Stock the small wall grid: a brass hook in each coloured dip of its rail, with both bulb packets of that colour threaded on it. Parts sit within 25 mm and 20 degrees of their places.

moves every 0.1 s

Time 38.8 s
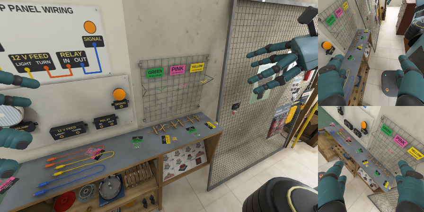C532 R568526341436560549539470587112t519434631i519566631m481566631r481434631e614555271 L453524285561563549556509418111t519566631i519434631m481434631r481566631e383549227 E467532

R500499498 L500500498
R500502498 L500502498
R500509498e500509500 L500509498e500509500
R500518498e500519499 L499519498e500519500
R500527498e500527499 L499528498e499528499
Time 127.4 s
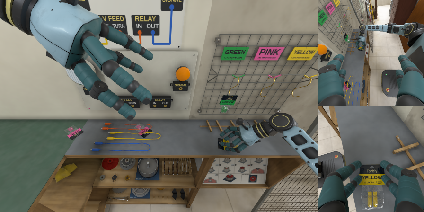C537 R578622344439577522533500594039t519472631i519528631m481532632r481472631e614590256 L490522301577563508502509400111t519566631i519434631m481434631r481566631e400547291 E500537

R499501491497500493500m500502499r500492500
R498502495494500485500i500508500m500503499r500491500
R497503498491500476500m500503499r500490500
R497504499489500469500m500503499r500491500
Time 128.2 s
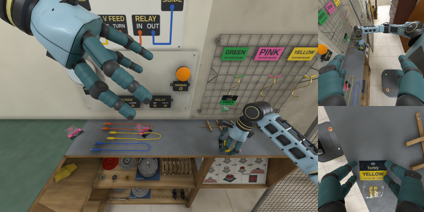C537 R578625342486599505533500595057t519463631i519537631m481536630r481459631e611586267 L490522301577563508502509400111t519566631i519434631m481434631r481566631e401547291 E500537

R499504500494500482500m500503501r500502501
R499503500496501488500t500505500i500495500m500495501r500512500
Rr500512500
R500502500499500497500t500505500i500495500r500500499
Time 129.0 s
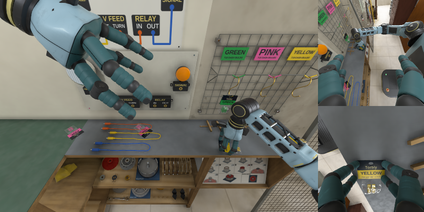C537 R578626342500600500533500594045t519469631i519530631m481530631r481460631e607586273 L490522301577563508502509400111t519566631i519434631m481434631r481566631e401547291 E500537

Rt500502500i500497500r500503500
Rt500505499i500492498m500493498r500509499
Rt500508498i500487497m500487497r500514498
Rt500510498i500486497m500486497r500514498
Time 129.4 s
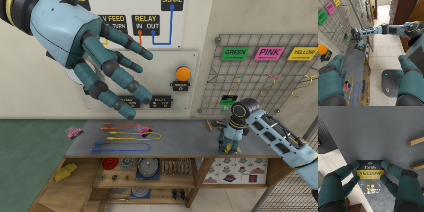C537 R578626342500600500533500594044t519468631i519529631m481529631r481468630e607586273 L490522301577563508502509400111t519566631i519434631m481434631r481566631e401547291 E500537

hold
hold
R500496498503500500500
R500490496507500500500
R500480493514500500500
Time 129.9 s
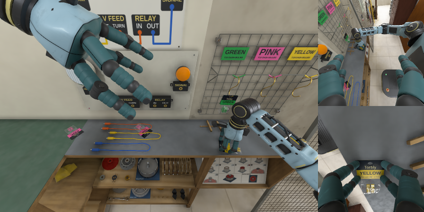C537 R578625341500600503533497594044t519468631i519529631m481529631r481468630e608586271 L490522301577563508502509400111t519566631i519434631m481434631r481566631e400547291 E500537

R501472490519501500500
R503466488523502501500
R507464489523504503500
R516465494520509507500
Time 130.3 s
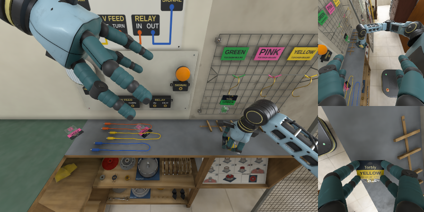C537 R579615339500597526535476591044t519468631i519529631m481528631r481468630e616582261 L490522301577563508502509400111t519566631i519434631m481434631r481566631e400547291 E500537

R527468500516514511500
R536471506511519515500
R542474510507521518500
R546477513504523519500
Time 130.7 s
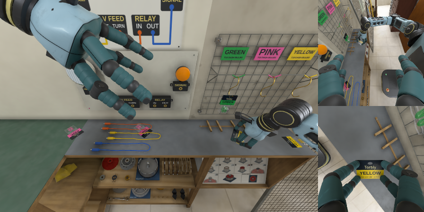C537 R588606341492591540555470578044t519469631i519529631m481528631r481468630e623572250 L490522301577563508502509400111t519566631i519434631m481434631r481566631e400547291 E500537

R547479515502523520500
R550479515500525521500
R552478514500525521500
R555476511501526521500
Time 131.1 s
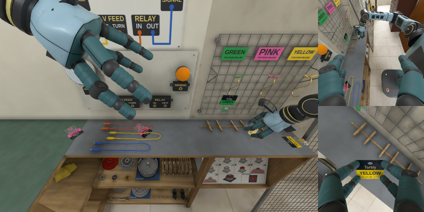C537 R604599346483588544579485560044t519469631i519529631m481528631r481468630e624569248 L490522301577563508502509400111t519566631i519434631m481434631r481566631e400547291 E500537

R555475508503527519500
R549475504504524516500
R542477501505521512500
R533479498506517508500
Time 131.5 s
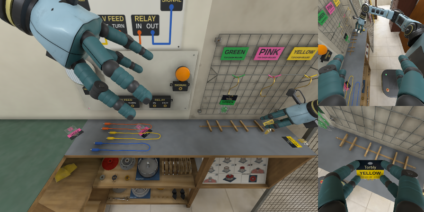C537 R620591349479582553593501536044t519469631i519529631m481528631r481468630e625567246 L490522301577563508502509400111t519566631i519434631m481434631r481566631e400547291 E500537

R527481495507514505500
R524480492509513502500
R524479490510512501500
R527476487513514500500
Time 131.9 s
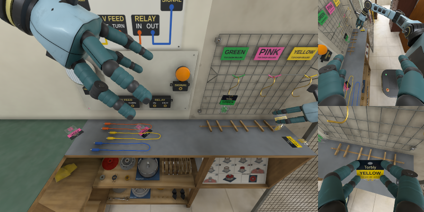C537 R629585347483576563597503522044t519469631i519529631m481528631r481468630e624571243 L490522301577563508502509400111t519566631i519434631m481434631r481566631e400547291 E500537

R529473486515515499500
R531469489517516499500
R530466495517515499500
R523470503514511499500
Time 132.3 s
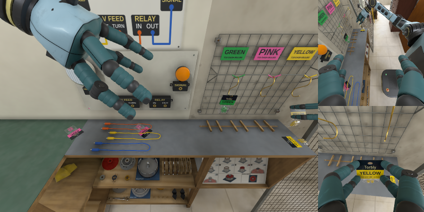C537 R639575345495564577600501506044t519469631i519529631m481528631r481468630e622580240 L490522301577563508502509400111t519566631i519434631m481434631r481566631e400547291 E500537

R514478510509507499500
R506487509505504499500
R502493506
R500496501
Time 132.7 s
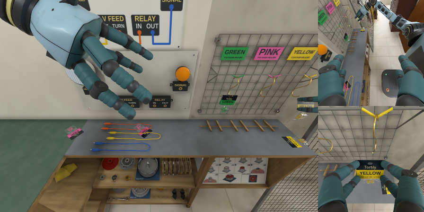C537 R643570347500558582600500500044t519469631i519529631m481528631r481468630e622579241 L490522301577563508502509400111t519566631i519434631m481434631r481566631e400547291 E500537

hold
hold
hold
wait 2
R497499499
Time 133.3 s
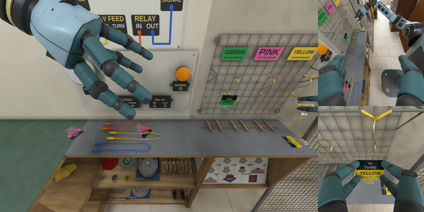C537 R643570348500558582600500500044t519469631i519529631m481528631r481468630e622579241 L490522301577563508502509400111t519566631i519434631m481434631r481566631e400547291 E500537

hold
hold
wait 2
R499498502
R500496505499499500500
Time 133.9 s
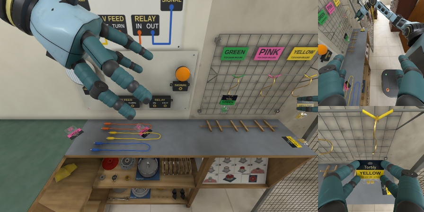C537 R643570348500558582600500500044t519469631i519529631m481528631r481468630e622579241 L490522301577563508502509400111t519566631i519434631m481434631r481566631e400547291 E500537

R501494509498499500500
R502494512498499499500
R503496514498499499500
R504500515e506470504
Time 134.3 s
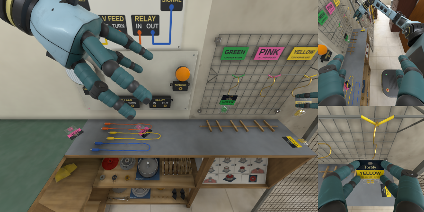C537 R643569351500559581600499501044t519469631i519529631m481528631r481468630e624572243 L490522301577563508502509400111t519566631i519434631m481434631r481566631e400547291 E500537

R505505515501500500500
R506510513504501500500
R507511511507500500500
R508512509508500500500
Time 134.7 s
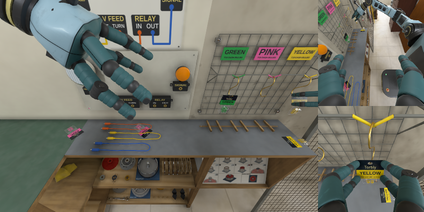C537 R646571357499558582600499501044t519469631i519529631m481528631r481468630e625568244 L490522301577563508502509400111t519566631i519434631m481434631r481566631e400547291 E500537

R507510507509500500500
R504509506509500499500
R501507505507500499500
R499505504506501500500
